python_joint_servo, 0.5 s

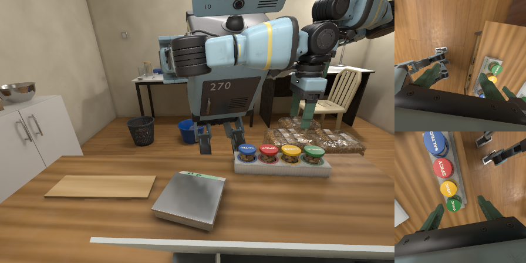R joints 126 -2 -86 83 -85 94 12, 458 90 160, -1 0 -100, -96 29 0, 80. L joints 151 57 -92 136 -62 94 -30, 333 218 240, 0 -1 -100, 94 -33 0, 92. Torso joints 360. Base. Camera 912 -284 377, -89 13 -44, 17 98 -5
right.servo_j([2.193, -0.028, -1.505, 1.449, -1.483, 1.646, 0.203])
right.gripper.move(0.080)
left.servo_j([2.627, 0.996, -1.613, 2.372, -1.082, 1.636, -0.517])
left.gripper.move(0.092)
torso.move(0.360)
base.move(0.000, 0.000, 0.000)

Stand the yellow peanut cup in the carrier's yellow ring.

right.servo_j([2.204, -0.044, -1.495, 1.442, -1.472, 1.655, 0.214])
